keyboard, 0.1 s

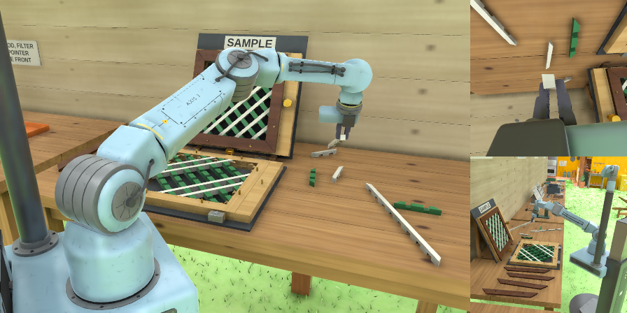R 318 353 1049, 6 94 33, -99 0 15, 11. Base. Camera 524, 0 37 93, 100 0 0

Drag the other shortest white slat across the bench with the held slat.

> f3 s1 x11
